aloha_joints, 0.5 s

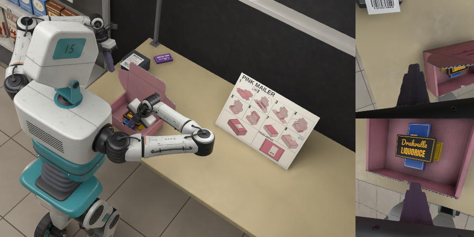R joints 91 53 -103 129 -93 55 -100, 347 -87 102, 4 42 -91, -8 -90 -42, 0. L joints 101 40 -103 81 -64 74 -148, 530 157 170, -3 -34 -94, -9 -93 34, 0. Torso joints 368. Base. Camera -643 -747 1635, 58 25 -77, 52 -85 11
[1.761, 0.692, -1.804, 1.419, -1.112, 1.288, -2.586, 0.00, 1.587, 0.931, -1.802, 2.258, -1.630, 0.965, -1.743, 0.00, 0.368, 0.000, 0.000, 0.000]

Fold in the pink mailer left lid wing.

[1.747, 0.563, -1.824, 1.324, -1.091, 1.254, -2.566, 0.00, 1.536, 0.913, -1.831, 2.232, -1.692, 0.931, -1.739, 0.00, 0.367, 0.000, 0.000, 0.000]
